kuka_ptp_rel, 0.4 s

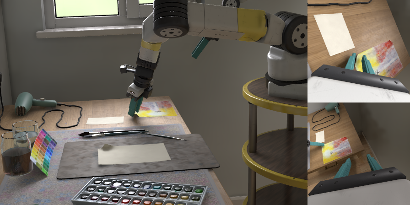R joints 50 38 53 117 128 -15 -1, 651 -152 196, 48 34 -81, 57 -82 0, 59. L joints -121 -69 -121 108 74 -35 68, 678 238 26, 48 -18 -86, 10 -96 26, 25. Camera -525 1574 515, 62 -75 -25, -78 -63 -3

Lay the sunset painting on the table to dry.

L: PTP_REL {A1 2.82, A2 7.42, A3 4.13, A4 3.86, A5 8.96, A6 -0.55, A7 -3.61}
L: GRIP(40.6)
